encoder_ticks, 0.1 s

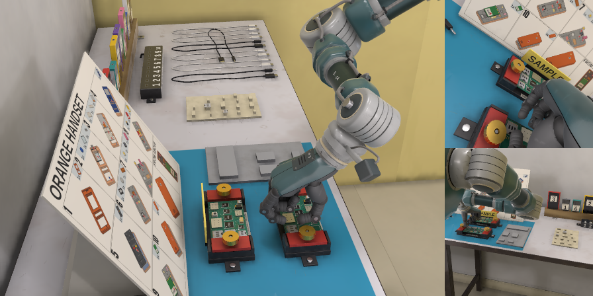R joints 54 16 -87 105 16 -93 92, 466 83 33, 1 0 -100, 99 -11 1, 7, tips 18 31 106, 18 63 108, 6 44 74, -10 40 66, -22 39 60. Torso joints 707. Base. Camera 631 740 616, -7 -84 -54, -100 9 -2
2658,2231,1053,3245,2235,985,3100,7,18,31,106,18,63,108,6,44,74,-10,40,66,-22,39,60,707,0,0,2048

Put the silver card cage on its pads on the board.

2672,2249,1073,3280,2255,962,3088,7,17,31,106,18,63,108,6,44,74,-10,40,66,-21,39,60,707,0,0,2048
